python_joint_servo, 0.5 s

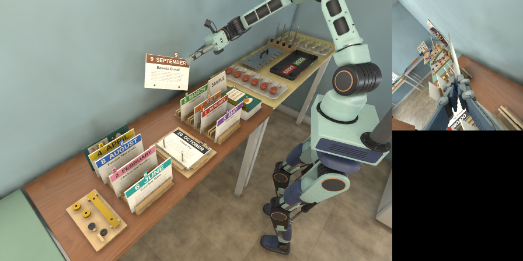R joints 54 47 43 96 58 51 83, 651 12 291, 50 81 -31, 69 -59 -42, 3. Torso joints 431. Base. Camera 317 851 744, 24 -68 -69, -94 -35 2
arm.servo_j([0.938, 0.815, 0.742, 1.667, 1.015, 0.898, 1.444])
arm.gripper.move(0.003)
torso.move(0.431)
base.move(0.000, 0.000, 0.000)

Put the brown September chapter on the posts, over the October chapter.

arm.servo_j([1.056, 0.917, 0.993, 2.111, 1.679, 0.626, 0.948])
arm.gripper.move(0.000)
